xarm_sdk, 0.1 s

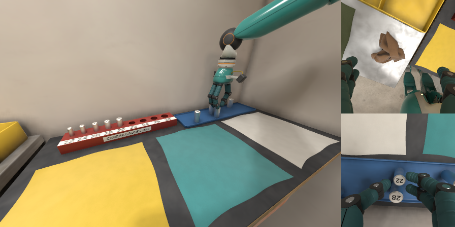R 346 -546 905, 0 -1 -100, 27 96 -1, 24, tips 0 -21 146, 12 20 146, -12 20 146. L 425 224 1142, 0 0 -100, 0 -100 0, 126, tips 0 75 145, 12 -74 147, -12 -74 147. Base. Head -46 25. Camera 172 -66 1076, 63 -65 -42, -72 -70 0
right.set_servo_cartesian([345.6, -546.4, 905.0, -179.6, -0.1, 164.3])
right.set_gripper_position(159)
right.move_thumb(0.0, -20.6, 145.5)
right.move_index(11.5, 20.3, 146.1)
right.move_middle(-11.5, 19.9, 146.4)
left.set_servo_cartesian([425.4, 224.4, 1142.2, 179.8, 0.3, 0.0])
left.set_gripper_position(850)
left.move_thumb(0.0, 75.1, 145.4)
left.move_index(11.5, -74.0, 146.6)
left.move_middle(-11.5, -74.0, 146.6)
base.move(0.0, 0.0, 0.0)
head.move(-45.9, 24.9)

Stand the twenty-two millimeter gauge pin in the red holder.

right.set_servo_cartesian([345.6, -546.4, 894.3, -179.6, -0.1, 164.3])
right.set_gripper_position(175)
right.move_thumb(0.0, -22.3, 145.8)
right.move_index(11.5, 20.9, 146.3)
right.move_middle(-11.5, 20.6, 146.5)
left.set_servo_cartesian([425.3, 224.5, 1142.2, 179.8, 0.3, 0.0])
base.move(-0.2, 0.1, 0.0)
